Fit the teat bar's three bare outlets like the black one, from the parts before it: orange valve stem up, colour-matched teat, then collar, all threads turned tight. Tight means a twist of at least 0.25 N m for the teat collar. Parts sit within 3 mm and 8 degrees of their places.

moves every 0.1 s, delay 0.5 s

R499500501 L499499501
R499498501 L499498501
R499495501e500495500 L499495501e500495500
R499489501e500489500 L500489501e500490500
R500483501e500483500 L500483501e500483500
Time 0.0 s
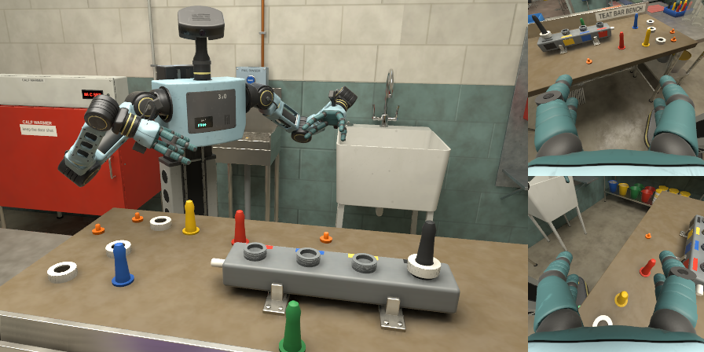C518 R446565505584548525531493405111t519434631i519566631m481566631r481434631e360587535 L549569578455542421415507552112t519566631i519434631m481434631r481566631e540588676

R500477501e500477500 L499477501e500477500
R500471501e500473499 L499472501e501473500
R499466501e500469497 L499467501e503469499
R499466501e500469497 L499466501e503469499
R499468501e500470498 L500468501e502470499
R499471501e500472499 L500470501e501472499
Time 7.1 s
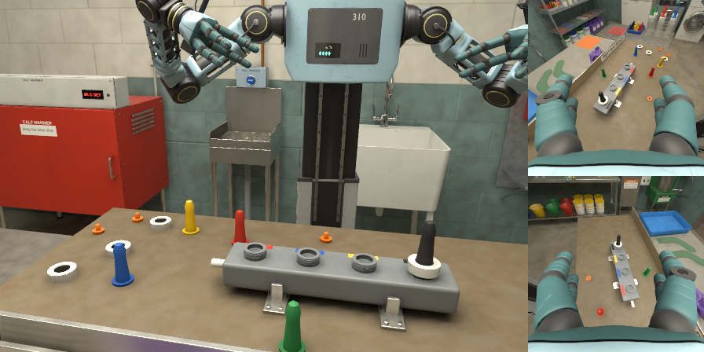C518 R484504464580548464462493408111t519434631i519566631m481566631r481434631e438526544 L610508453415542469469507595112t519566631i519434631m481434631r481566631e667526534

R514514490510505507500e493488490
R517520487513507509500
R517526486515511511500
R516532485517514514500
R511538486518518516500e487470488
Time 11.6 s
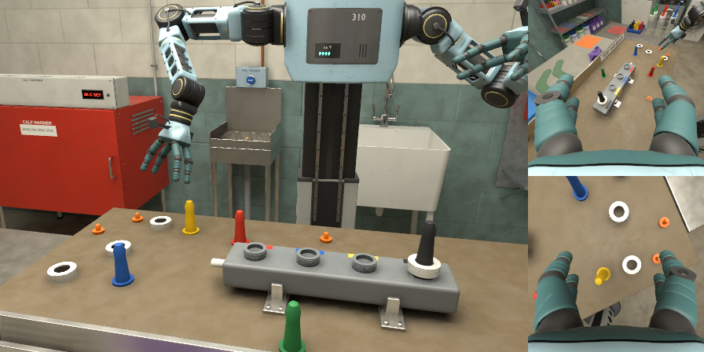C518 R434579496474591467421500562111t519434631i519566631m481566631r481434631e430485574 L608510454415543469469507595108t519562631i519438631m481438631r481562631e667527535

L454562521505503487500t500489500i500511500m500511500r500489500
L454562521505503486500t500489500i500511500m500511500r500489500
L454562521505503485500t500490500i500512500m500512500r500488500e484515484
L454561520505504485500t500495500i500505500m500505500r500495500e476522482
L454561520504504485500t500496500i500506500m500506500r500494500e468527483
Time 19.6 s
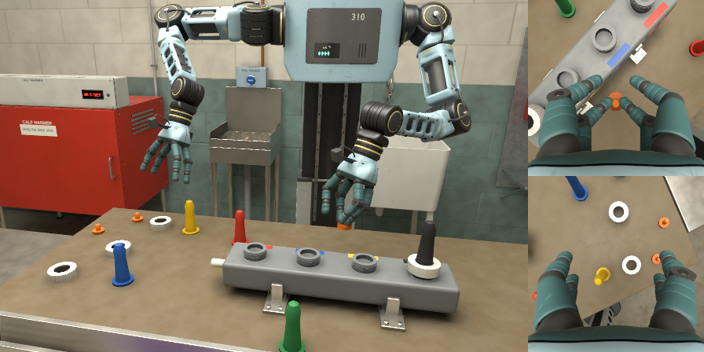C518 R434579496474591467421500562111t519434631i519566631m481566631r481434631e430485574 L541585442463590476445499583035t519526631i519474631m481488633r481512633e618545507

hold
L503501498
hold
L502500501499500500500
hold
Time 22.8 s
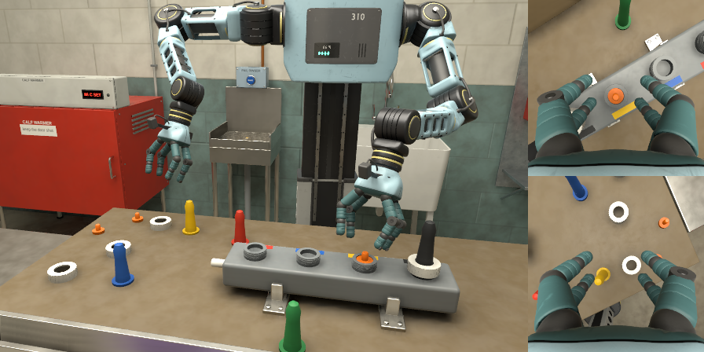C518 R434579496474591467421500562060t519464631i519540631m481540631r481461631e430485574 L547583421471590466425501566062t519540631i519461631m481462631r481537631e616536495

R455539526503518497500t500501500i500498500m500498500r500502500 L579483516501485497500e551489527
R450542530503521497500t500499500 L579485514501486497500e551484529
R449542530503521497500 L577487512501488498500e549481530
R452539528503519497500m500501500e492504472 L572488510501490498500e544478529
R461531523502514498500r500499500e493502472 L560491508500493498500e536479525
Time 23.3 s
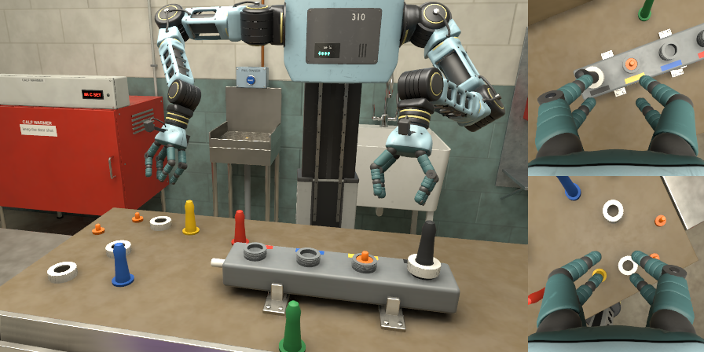C518 R430582498473591469424500565038t519474631i519528631m481528631r481472631e430485574 L568567432480590460413503550061t519538631i519462631m481462631r481538631e636537502

R471524518502510498500 L546493506500495498500e527482519
R483514511 L528496504
hold
L506499502
hold
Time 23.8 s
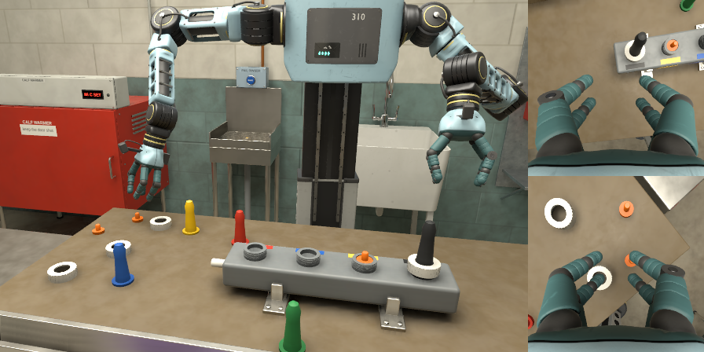C518 R411599509471593479443500582034t519474631i519525631m481526631r481475631e428487568 L598561438490590458406505533060t519538631i519462631m481462631r481538631e656531514

hold
hold
hold
R501508500
R501517499
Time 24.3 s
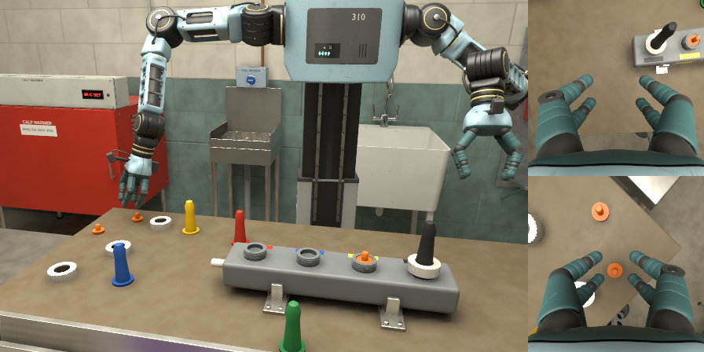C518 R403605513471594484450500587035t519474631i519526631m481526631r481474631e426488562 L610559439493590458404506529060t519538631i519462631m481462631r481538631e663526519

R502524499
R502525499
R502518500
L501499501
hold
R501500501
hold
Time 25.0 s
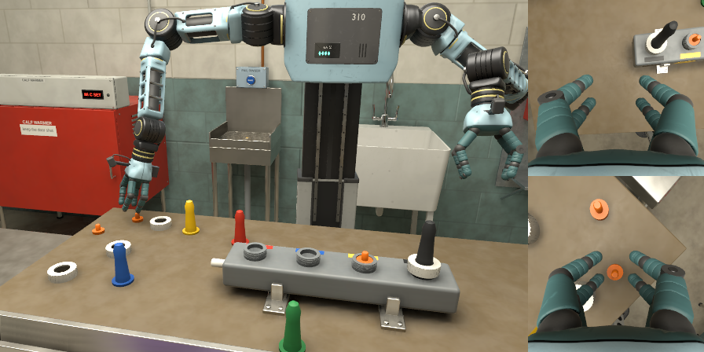C518 R403609513471594484450500587035t519474631i519526631m481526631r481474631e426490558 L610559439493590458404506529060t519538631i519462631m481462631r481538631e663526519

hold
Rm500495502r500506502
Rr500505502
Rm500494502r500506501 L501500501
Rm500492500r500508500
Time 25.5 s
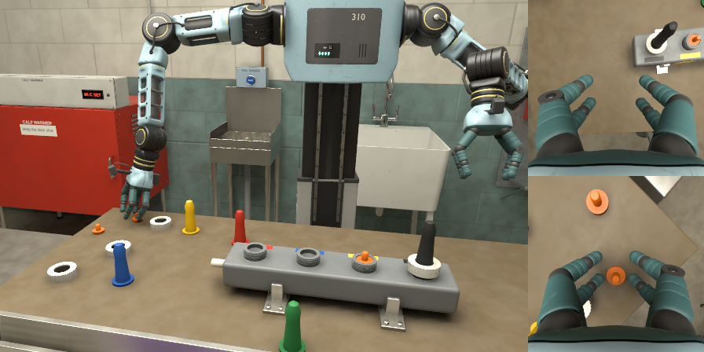C518 R403614512471594484450500587035t519474631i519526631m481526631r481474631e425492553 L610559439493590458404506529060t519538631i519462631m481462631r481538631e663526519

Rm500491499r500509499
Rm500490499r500509499
Rm500491499r500508499
Rm500494499r500506499
Rm500490497r500510497
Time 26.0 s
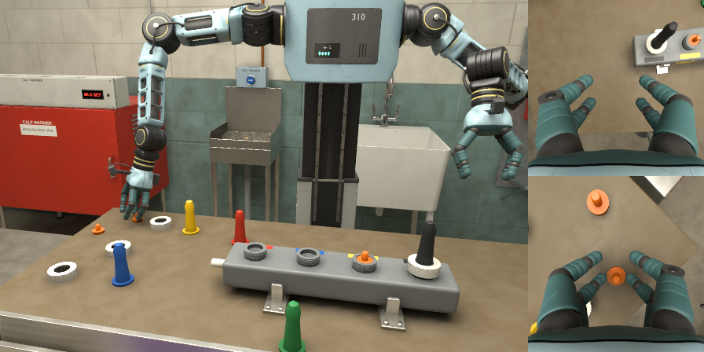C518 R403614512471594484450500587035t519474631i519526631m481521633r481479633e425492553 L610559439493590458404506529060t519538631i519462631m481462631r481538631e663526519

Rm500487495
hold
Rm500487495
hold
hold
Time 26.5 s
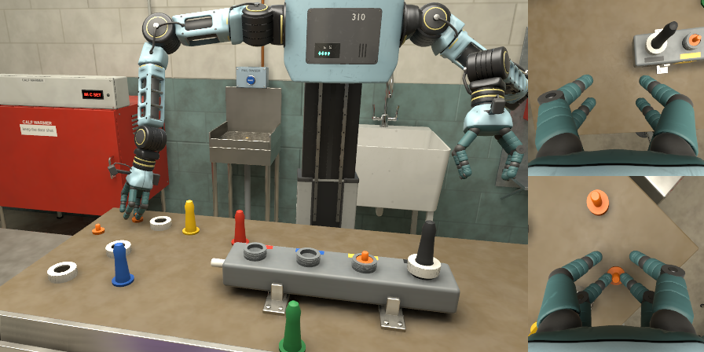C518 R403614512471594484450500587035t519474631i519526631m481513633r481487633e425492553 L610559439493590458404506529060t519538631i519462631m481462631r481538631e663526519

R501490501499499500500
R503479499499497500500
R510467493500493501500
R519461485500489501500
R532461472500485500500
R543464461500482500500
R552470453500479500500
R557476449500478500500
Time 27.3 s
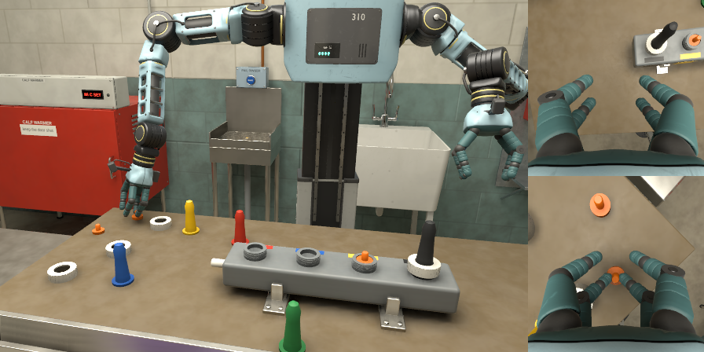C518 R403610512471594483449500586035t519474631i519526631m481511633r481487633e426491555 L610559439493590458404506529060t519538631i519462631m481462631r481538631e663526519

R560481449500477500500
R561484450499477500500
R562486451499476500500
R563487451499476499500
R564488453500476499500
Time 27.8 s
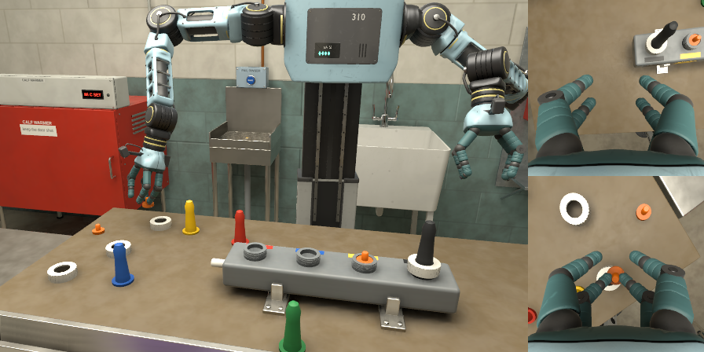C518 R418597499475594477431499573035t519474631i519526631m481511633r481487633e426487562 L610559439493590458404506529060t519538631i519462631m481462631r481538631e663526519

R565488454500476500500
R565488455500476500500
R566489455500476500500
R566489456500476499500
R567489456499476499500e519510445
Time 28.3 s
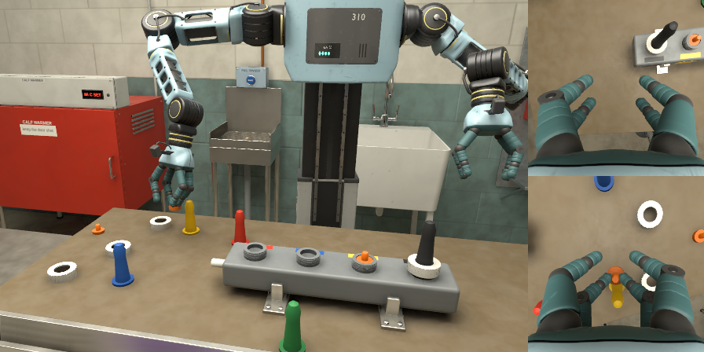C518 R443591479484594470412499547035t519474631i519526631m481511633r481487633e425491551 L610559439493590458404506529060t519538631i519462631m481462631r481538631e663526519

R567490456499477499500e524507443
R567491455499478500500
R567493455500479500500
R567496455500479500500
R567499454499480500500
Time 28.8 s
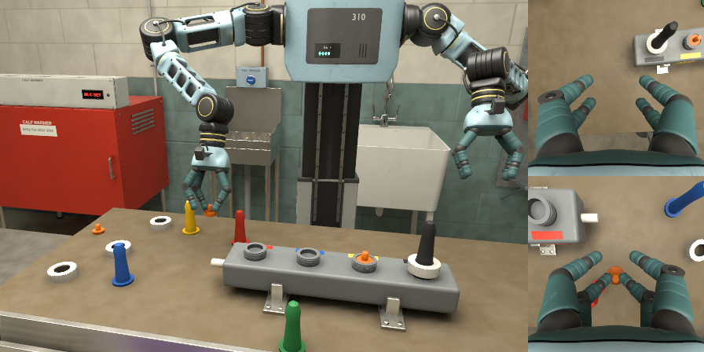C518 R469587460494594467401499515035t519474631i519526631m481511633r481487633e428497532 L610559439493590458404506529060t519538631i519462631m481462631r481538631e663526519

R567503454499482500500
R563507457499485499500
R556510461499487499500
R545510469499490499500
R533510477499493500500
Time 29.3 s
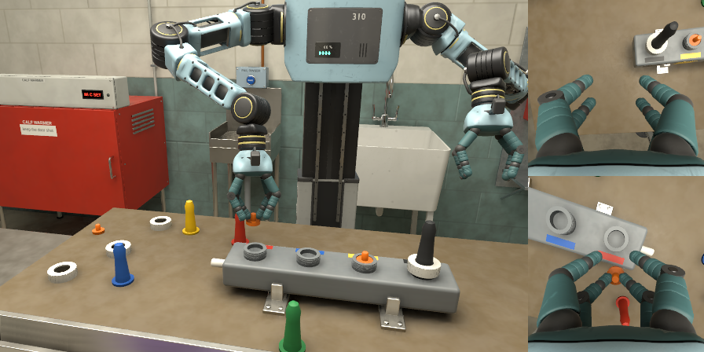C518 R496584442504594467401499485035t519474631i519526631m481511633r481487633e440500509 L610559439493590458404506529060t519538631i519462631m481462631r481538631e663526519

R520507487
hold
hold
hold
hold
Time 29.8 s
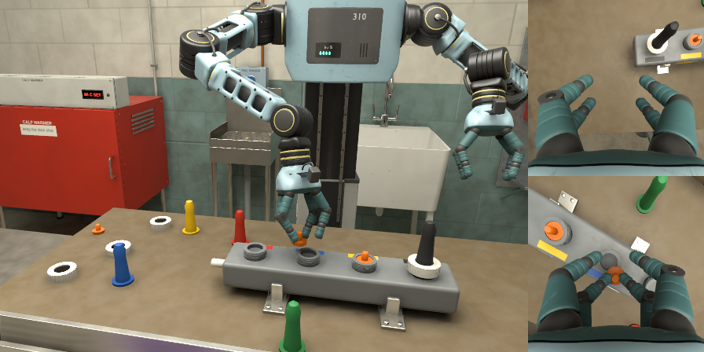C518 R518587427510594469406499467035t519474631i519526631m481511633r481487633e461505493 L611559439493590458404506529060t519538631i519462631m481462631r481538631e663526519

hold
hold
hold
R498499501
hold
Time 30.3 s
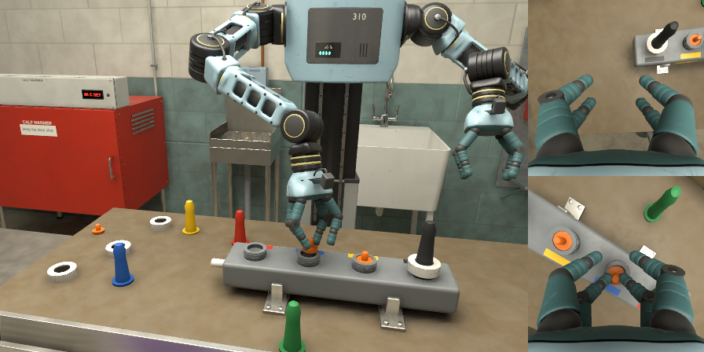C518 R523589424511594468407499464035t519474631i519526631m481511633r481487633e467507490 L611559439493590458404506529060t519538631i519462631m481462631r481538631e663526519

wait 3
R499501501
R498503501
R498506501
R499507502
R499507502
R500507502
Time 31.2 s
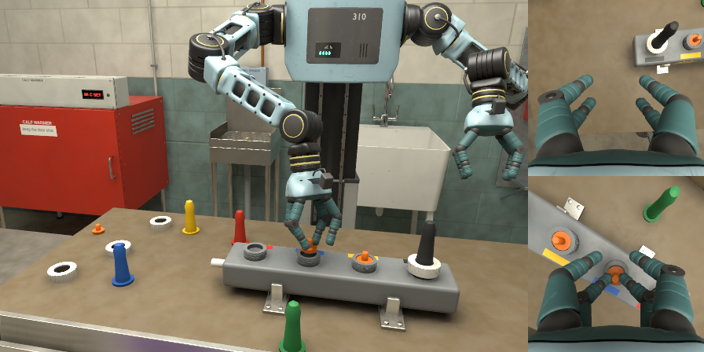C518 R523589424511594468407499464035t519474631i519526631m481511633r481487633e466507490 L611559439493590458404506529060t519538631i519462631m481462631r481538631e663526519

R500506501
R500505501
hold
hold
hold
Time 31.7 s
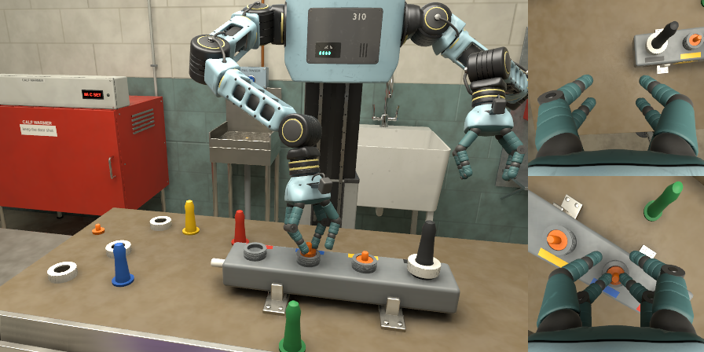C518 R523591424511594468407499464035t519474631i519526631m481511633r481487633e467508491 L611559439493590458404506529060t519538631i519462631m481462631r481538631e663526519

R499500501500501500500m500498499r500505498
R499500501500503500500m500501500r500501500
R499500501500504500500t500498500i500502500m500502500r500498500
R499498501500504500500t500495500i500505500m500503500r500495500
R498489502499503500500m500510499r500488499
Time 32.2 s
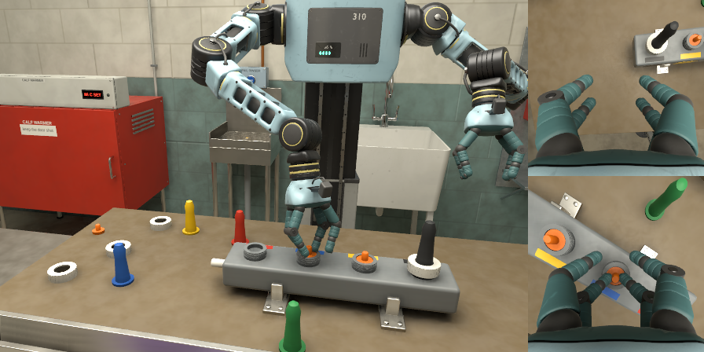C518 R523593424511594468407499464035t519474631i519526631m481511633r481487633e468509491 L611559439493590458404506529060t519538631i519462631m481462631r481538631e663526519

R496478503499504499500t500499500i500501500m500517498r500484498
R488469507499506499500t500503500i500497500m500512498r500488498e481482503
R477467513499509499500t500504500m500505499r500495499
R460474522499513500500r500501500
R444483530499517500500r500502500
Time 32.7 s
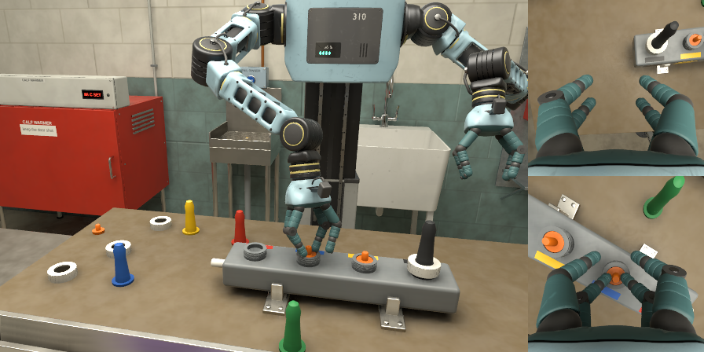C518 R523593424510594468405499468040t519471631i519528631m481514633r481485633e468509490 L611559439493590458404506529060t519538631i519462631m481462631r481538631e663526519

R433493536499519500500
R427500539499520500500
R425506540498521500500
R425509541498521500500
R426511541498521500500
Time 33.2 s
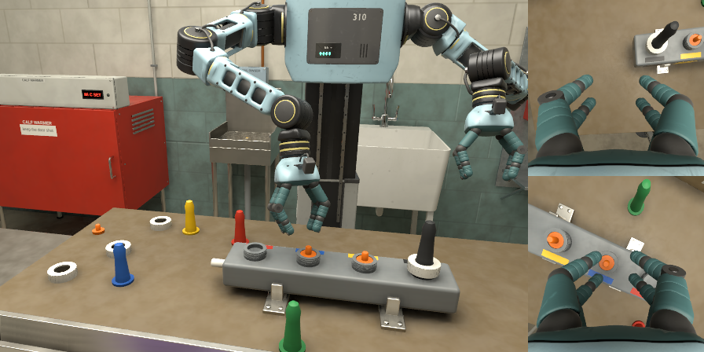C518 R515582428507594466402499479036t519474631i519526631m481527631r481473631e459503493 L611559439493590458404506529060t519538631i519462631m481462631r481538631e663526519

R426512540499521500500
R426513540499522500500
R426513539499522501500
R427513540498522501500
R427513539498522502500
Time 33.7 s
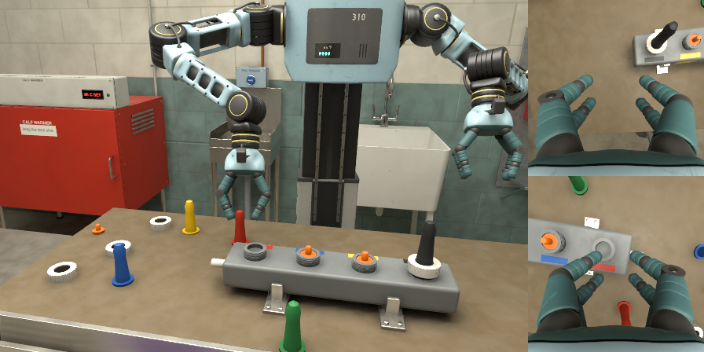C518 R485583442497593462400500506036t519474631i519526631m481527631r481474631e440500510 L610559439493590458404506529060t519538631i519462631m481462631r481538631e663526519

R427513539498522501500
R426513539499521501500
R426513540499521501500
R427513539499520502500
R427513539498519502500
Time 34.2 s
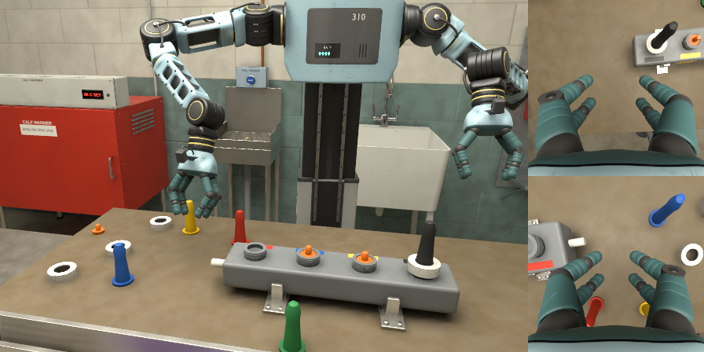C518 R455588457486592463407500536036t519474631i519526631m481527631r481474631e429497531 L610559439493590458404506529060t519538631i519462631m481462631r481538631e663526519

R427514539499518502500
R427515539499517502500
R428516538499516502500
R430517537499515502500
R435518535499513502500
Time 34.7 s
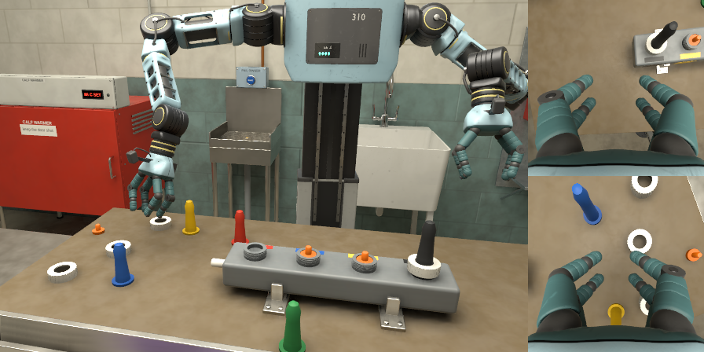C518 R425594472475591467421500561036t519474631i519526631m481527631r481474631e426493545 L610559439493590458404506529060t519538631i519462631m481462631r481538631e663526519

R447516529499510501500
R459512522499507501500
R476507513500504501500
R488503507
hold
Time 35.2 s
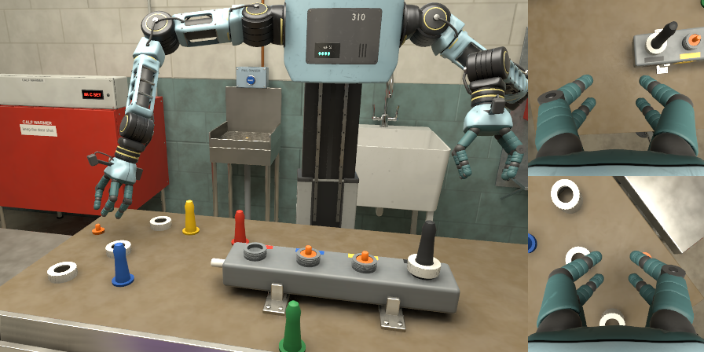C518 R396601486466590472437500577036t519474631i519526631m481527631r481474631e425492550 L610559439493590458404506529060t519538631i519462631m481462631r481538631e663526519

hold
hold
hold
hold
R502499500
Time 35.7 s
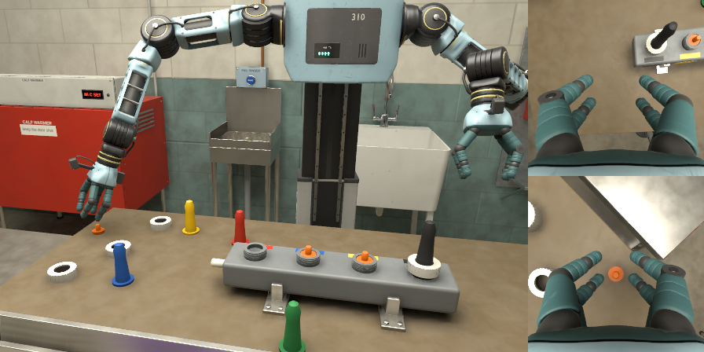C518 R382605493463589474443500582036t519474631i519526631m481527631r481474631e426495548 L610559439493590458404506529060t519538631i519462631m481462631r481538631e663526519

R503499500
hold
hold
R502499501
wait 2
R501508501
R501516501
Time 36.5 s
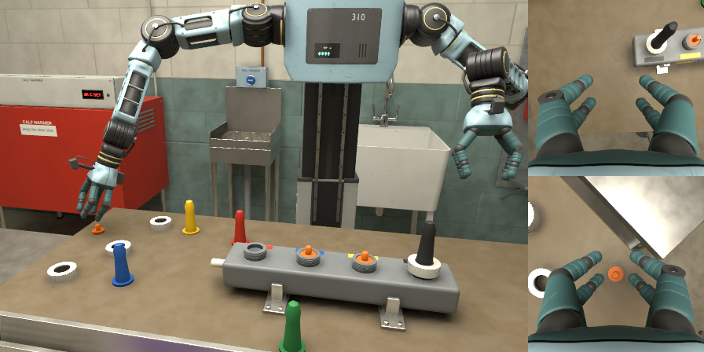C518 R383605493463589474443500582036t519474631i519526631m481527631r481474631e426495548 L610559439493590458404506529060t519538631i519462631m481462631r481538631e663526519

R501523501
R501523501
R502517501
R502509501
hold
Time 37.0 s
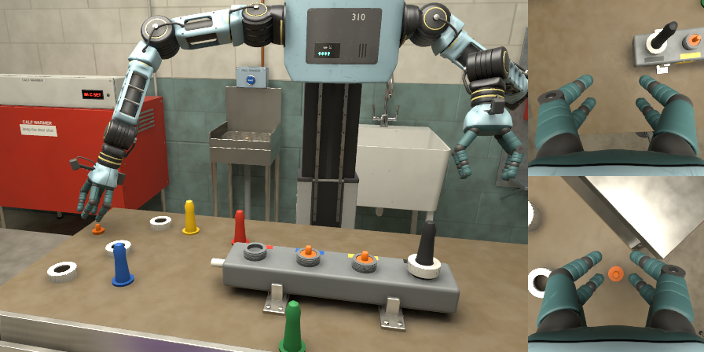C518 R383606493463589474443500582036t519474631i519526631m481527631r481474631e426495547 L610559439493590458404506529060t519538631i519462631m481462631r481538631e663526519

hold
hold
hold
Rm500494502r500506502
Rm500495502r500505502
